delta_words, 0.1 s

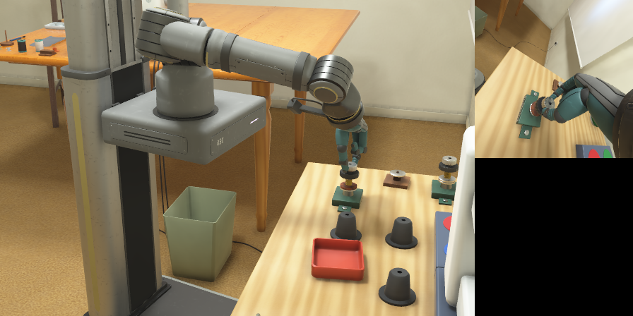R 210 466 1099, 0 100 0, 64 0 77, 11, tips 13 23 104, 13 56 105, 5 37 60. Base. Camera 544, 0 38 92, 100 0 0

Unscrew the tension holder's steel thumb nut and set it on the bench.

R left 1 ccw 15 close 11t501512497i502485496m500500498 B500500500
